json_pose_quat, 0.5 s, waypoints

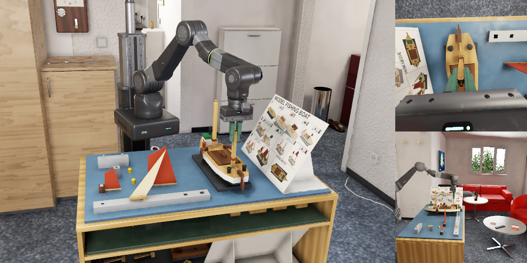R 749 53 210, 0 0 -100, -19 -98 0, 11. Base. Camera 1787 -701 713, -81 47 -35, 49 87 3
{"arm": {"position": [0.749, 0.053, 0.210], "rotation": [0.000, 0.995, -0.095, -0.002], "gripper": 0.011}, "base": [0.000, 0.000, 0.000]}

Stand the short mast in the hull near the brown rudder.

{"arm": {"position": [0.749, 0.053, 0.207], "rotation": [0.002, 0.995, -0.096, -0.001], "gripper": 0.022}}
